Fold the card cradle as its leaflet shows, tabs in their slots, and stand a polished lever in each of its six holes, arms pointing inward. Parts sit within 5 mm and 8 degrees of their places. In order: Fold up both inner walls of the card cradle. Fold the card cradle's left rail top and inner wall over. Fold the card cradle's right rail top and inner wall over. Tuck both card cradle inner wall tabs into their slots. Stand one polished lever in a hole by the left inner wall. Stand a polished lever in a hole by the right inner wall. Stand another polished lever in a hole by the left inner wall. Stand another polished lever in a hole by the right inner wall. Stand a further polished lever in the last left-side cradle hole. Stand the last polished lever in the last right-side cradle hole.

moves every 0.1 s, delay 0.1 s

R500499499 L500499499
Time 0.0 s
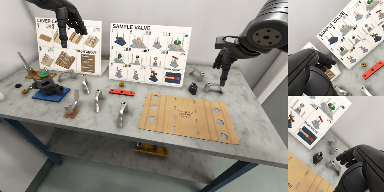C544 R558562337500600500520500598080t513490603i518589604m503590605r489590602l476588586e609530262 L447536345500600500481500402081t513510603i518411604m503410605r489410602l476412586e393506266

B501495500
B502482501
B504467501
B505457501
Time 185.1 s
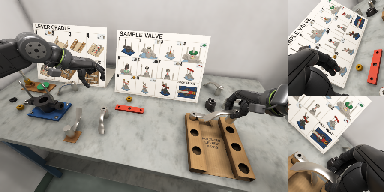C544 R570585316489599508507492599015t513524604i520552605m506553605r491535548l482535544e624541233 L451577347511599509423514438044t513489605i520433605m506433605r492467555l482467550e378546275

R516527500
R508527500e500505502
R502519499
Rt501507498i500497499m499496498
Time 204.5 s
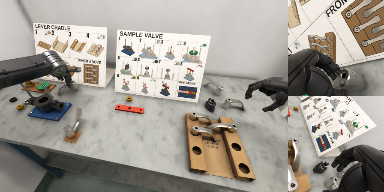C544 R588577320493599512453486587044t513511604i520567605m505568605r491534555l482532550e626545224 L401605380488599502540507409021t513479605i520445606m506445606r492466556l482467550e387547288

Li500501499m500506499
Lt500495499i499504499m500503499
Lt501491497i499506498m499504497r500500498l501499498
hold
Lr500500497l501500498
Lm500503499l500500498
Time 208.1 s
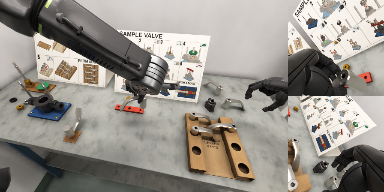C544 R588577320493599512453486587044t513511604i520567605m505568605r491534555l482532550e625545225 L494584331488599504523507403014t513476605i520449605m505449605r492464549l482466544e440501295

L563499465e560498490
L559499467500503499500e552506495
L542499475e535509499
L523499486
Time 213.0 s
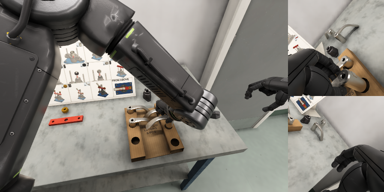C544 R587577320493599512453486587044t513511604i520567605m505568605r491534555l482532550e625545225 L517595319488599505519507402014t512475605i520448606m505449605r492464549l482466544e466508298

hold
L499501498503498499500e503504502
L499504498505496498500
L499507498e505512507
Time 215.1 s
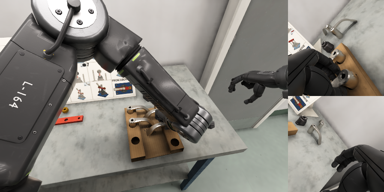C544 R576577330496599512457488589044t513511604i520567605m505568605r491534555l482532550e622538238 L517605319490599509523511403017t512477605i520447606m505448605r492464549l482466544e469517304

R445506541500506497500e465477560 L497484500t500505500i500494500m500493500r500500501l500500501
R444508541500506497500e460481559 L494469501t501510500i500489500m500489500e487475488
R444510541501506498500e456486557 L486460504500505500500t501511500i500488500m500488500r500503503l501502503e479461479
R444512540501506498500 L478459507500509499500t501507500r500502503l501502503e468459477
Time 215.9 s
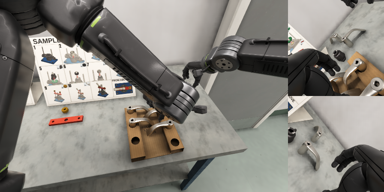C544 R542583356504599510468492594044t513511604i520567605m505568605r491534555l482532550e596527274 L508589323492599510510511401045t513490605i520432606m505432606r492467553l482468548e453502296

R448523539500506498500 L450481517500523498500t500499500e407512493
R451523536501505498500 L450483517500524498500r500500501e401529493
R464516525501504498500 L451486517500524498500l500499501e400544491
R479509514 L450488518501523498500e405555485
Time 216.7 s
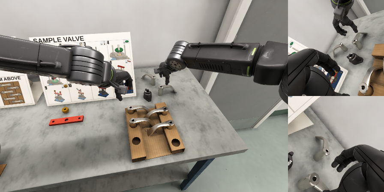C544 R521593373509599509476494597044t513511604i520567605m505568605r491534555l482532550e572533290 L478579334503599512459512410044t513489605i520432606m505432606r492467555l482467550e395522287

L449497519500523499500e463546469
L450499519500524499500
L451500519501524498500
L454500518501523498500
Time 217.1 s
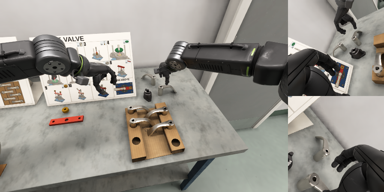C544 R521593373509599509476493597044t513511604i520567605m505568605r491534555l482532550e572534290 L462578341507599510437512423044t513489605i520432606m505432606r492467555l482467550e381538277

L466499513501516498500
hold
L493499502501504500500
hold
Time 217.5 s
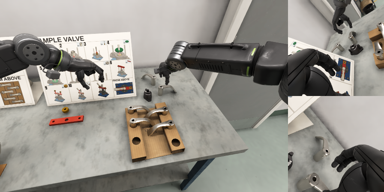C544 R521593373509599509476493597044t513511604i520567605m505568605r491534555l482532550e572534290 L450578346512599508424514437044t513489605i520432606m505432606r492467555l482467550e378544272

hold
hold
R502513499t500503500i499497500m500497500
R503526499t500505500i499495500m500495500
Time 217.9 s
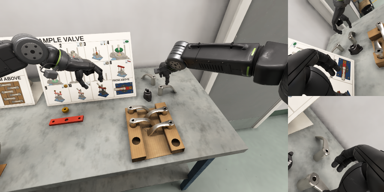C544 R521593373509599509476493597044t513511604i520567605m505568605r491534555l482532550e572534290 L449578346511599509423514438044t513489605i520432606m505432606r492467555l482467550e377545272

R503533499t500505500i500495500m500495500
R502531498t500504500i500496500m500495500
R501522498t500504500i500496500m500495500
Rt500504500i500496500m500495500
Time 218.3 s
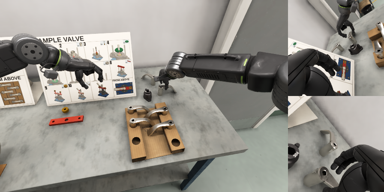C544 R522603373509599509476493597032t513516604i520561605m505561605r491534555l482532550e572538291 L449578346511599509423514438044t513489605i520432606m505432606r492467555l482467550e377545272

Rt500504500i500496500m500495500
Rt500504500i500496500m500495500
Rt499504500i500496500m500495500
Rt499504500i500496500m500495500
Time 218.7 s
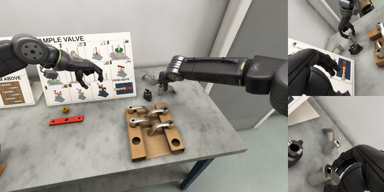C544 R522605373509599509476493597022t513521604i520556605m505555605r491534555l482532550e572540292 L449578346511599509423514438044t513489605i520432606m505432606r492467555l482467550e377545272

Rt500504500i500495500m500495500
Rt500504500i500497500m500501500
Rt500503499i500499499m500498499l500500499
Rt501507498i499497499m500496498r500500498l501500498
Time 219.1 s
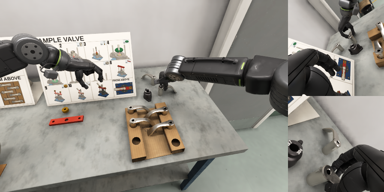C544 R522605373509599509476493597017t512524605i520554606m505553606r491534555l482532550e572540292 L449578346511599509423514438044t513489605i520432606m505432606r492467555l482467550e377545272

Rm500495498
Rt501507498i499496499m500495498r500500497l501500498
Ri500496499l501500498
Rr500500498
Rr500500498l500500498
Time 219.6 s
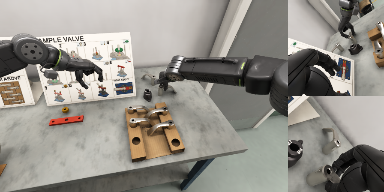C544 R522605373509599509476493597015t513524604i520553605m506552605r492534552l483532547e572540292 L449578346511599509423514438044t513489605i520432606m505432606r492467555l482467550e377545272

hold
R501498498r500500498l500501498
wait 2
R501494498r500501499l500501499
R501488498
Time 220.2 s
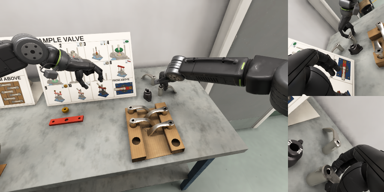C544 R522605373509599509476493597015t513524604i520553605m506552605r492534550l482534545e572540292 L449578346511599509423514438044t513489605i520432606m505432606r492467555l482467550e377545272

R501475498
R500463498
R499454494t500507498r500501499
R496452487
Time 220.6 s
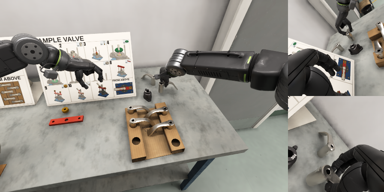C544 R522597373509599509476493597015t513524604i520553605m506552605r492535549l482534544e572537291 L449578346511599509423514438044t513489605i520432606m505432606r492467555l482467550e377545272

R490459472
R484469456e509471486
R479481444e508471485
R477490437e506474486
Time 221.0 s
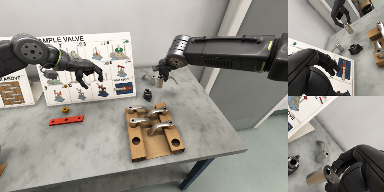C544 R518585364509599509476493597015t513524604i520553605m506552605r492535548l482534544e575529287 L449578346511599509423514438044t513489605i520432606m505432606r492467555l482467550e377545272

R475496434e503478488
R475499433499501500500e499480490
R475500433e495482492
R475500433499501500500e491483494
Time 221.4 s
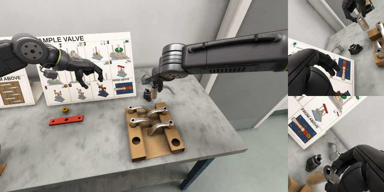C544 R510584343509599510477493597015t513524604i520553605m506552605r492535548l482534544e577520283 L449578346511599509423514438044t513489605i520432606m505432606r492467555l482467550e377545272

R475499433e487483495
R475499433499501500500e483484497
R475500433e478484497
R475502435e474486499
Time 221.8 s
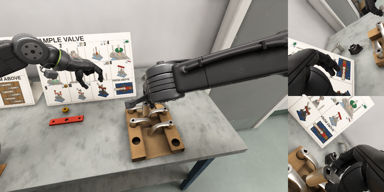C544 R502584323509599510478493597015t513524604i520553605m506552605r492535548l482534544e574515281 L449578346511599509423514438044t513489605i520432606m505432606r492467555l482467550e377545272

R479510445e472492502
R485519459e472494503
R492527474e473497504
R497529487e478502506
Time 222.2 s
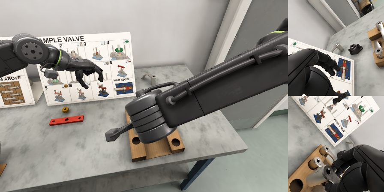C544 R495587307509599509478493597015t513524604i520553605m506552605r492535548l482534544e566511281 L449578346511599509423514438044t513489605i520432606m505432606r492467555l482467550e378545273

R500522494e486504505
hold
hold
L501498498
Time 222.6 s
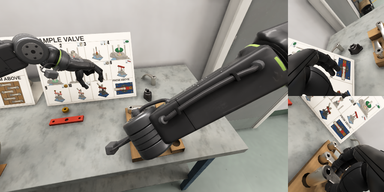C544 R495594304509599509478493597015t513524604i520553605m506552605r492535548l482534544e560511282 L449578346511599509423514438044t513489605i520432606m505432606r492467555l482467550e378544272

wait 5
R501499499
hold
hold
R500502500500502501500
R499504501500503501500
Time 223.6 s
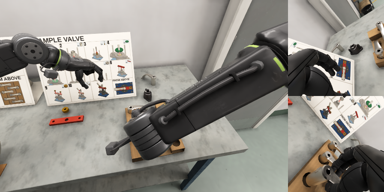C544 R495595305509599509478494597015t513524604i520553605m506552605r492535548l482534544e560512283 L449578346511599509423514438044t513489605i520432606m505432606r492467555l482467550e378545273

R499508501500503501500
R500509500
R501512499
R501514499
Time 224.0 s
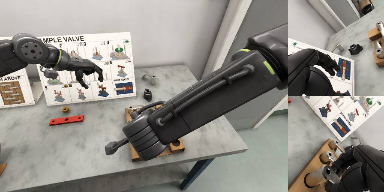C544 R494597305508599508481494598015t513524604i520553605m506552605r492535548l482534544e559513284 L449578346511599509423514438044t513489605i520432606m505432606r492467555l482467550e378544273

R501516499
R501516499
R501511498
hold
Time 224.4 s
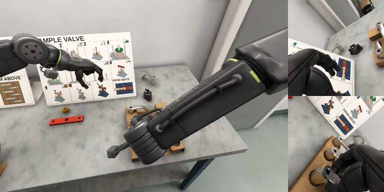C544 R494602305508599508481494598015t513524604i520553605m506552605r492535548l482534544e557517286 L449578346511599509423514438044t513489605i520432606m505432606r492467555l482467550e378545273

hold
R500500499
hold
hold
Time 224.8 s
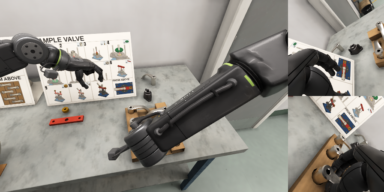C544 R494604305508599508481493598015t513524604i520553605m506552605r492535548l482534544e557518287 L449578346511599509423514438044t513489605i520432606m505432606r492467555l482467550e378545273

R501500499t500505499i500498499m499497499 L520499511501499502500
R501501499t500502500i500499500m500499500 L539498523502498503500e527469536
Rt500499500i500501500m500501500 L554500533503497505500e539462548
Rt500499500i500501500m500501500 L560502537503497505500e548464551
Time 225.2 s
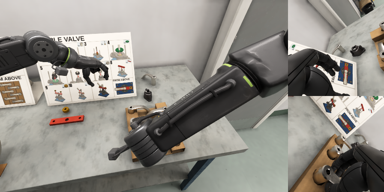C544 R495605305508599508481493598016t513523604i520553605m505552606r492535548l482534544e557518287 L456578351509599510423513437044t513489605i520432606m505432606r492467555l482467550e381541277

Rt500498500i500502500m500502500 L562507537504497505500e553470550
R501497498t500498500i500503500m500503500 L562510537504497504500e558477548
R503483499t500494500i500507500m500507500r500500501l500500501e506488492 L562513536504497504500e562483545
R507469500t500489500i500511500m500513500e516479485 L561515536504497504500e565489542
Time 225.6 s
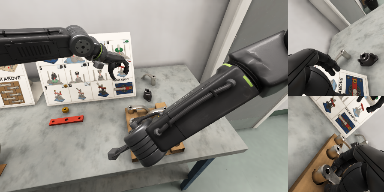C544 R494604305508599508481493598022t513521604i520556605m505555606r492535548l482534544e556518287 L474580363503599512425510435044t513489605i520432606m505432606r492467555l482467550e396530293

R519459503501499501500i500510500r500497503l501498503e532474478 L561516536504497505500e568495539
R531457506501497502500r500497503 L561515537504497505500e570502535
R544462509501495502500t500498500r500498503l500498503 L557513542505497505500e571510532
R553469512501494502500 L551512548505497504500e571519528
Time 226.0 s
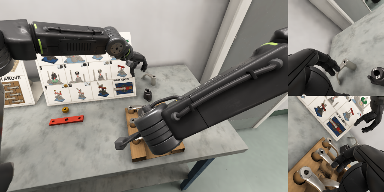C544 R501592307507599509480492598043t513511604i520567605m505567606r492533552l483532547e565511281 L493585376496599515426508433044t513489605i520432606m505432606r492467555l482467550e418527306

R560475512501494502500r500500501 L542517552504498504500e569530524
R563479511501494502500r500500501l500501501 L533523550504498504500
R564481509501494502500 L521520535
R565483507500494502500r500501501 L511512519
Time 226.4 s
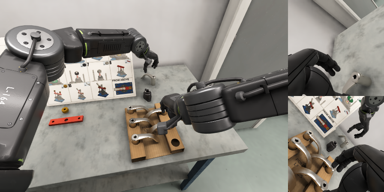C544 R519584311504599511473491596044t513511604i520567605m505567606r492532553l482532549e588510269 L505591392491598518427506432044t513489605i520432606m505432606r492467555l482467550e439535314

R565485505500494502500l500500501 L504504507502499500500
R565487504501494502500r500501501e557535444
R565488503501493502500e550542445
R566490504501493501500r500500501e544549447
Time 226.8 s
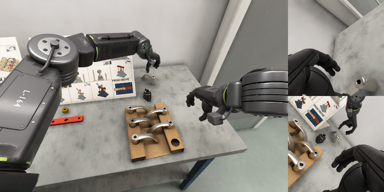C544 R540579313500599511467490594044t513511604i520567605m505567606r492533554l482532550e609517251 L507593395490598519428507431044t513489605i520432606m505432606r492467555l482467550e445540316

R567492504501493501500r500500501 L499500499
R568495505501493501500
R567497506501493502500
R567499507501493502500
